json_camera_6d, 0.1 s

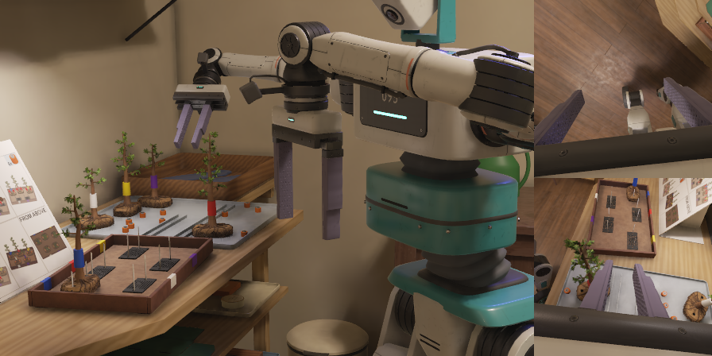R -190 -86 2107, -21 80 -57, -95 -4 29, 33. L 59 62 1317, 2 98 20, -45 -17 88, 128. Base. Camera 559, -2 -98 -20
{"right": {"position": [-0.190, -0.086, 2.107], "rotation": [-0.212, -0.604, -0.768, -0.955, -0.040, 0.294], "gripper": 0.033}, "left": {"position": [0.059, 0.062, 1.317], "rotation": [-0.893, 0.108, -0.438, -0.451, -0.172, 0.876], "gripper": 0.128}, "base": [0.000, 0.000, 0.000]}

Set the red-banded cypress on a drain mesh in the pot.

{"right": {"position": [-0.157, -0.070, 2.142], "rotation": [-0.220, -0.597, -0.771, -0.952, -0.040, 0.303], "gripper": 0.033}, "left": {"position": [0.059, 0.062, 1.317], "rotation": [-0.892, 0.108, -0.438, -0.451, -0.171, 0.876], "gripper": 0.128}, "base": [0.000, 0.000, 0.000]}
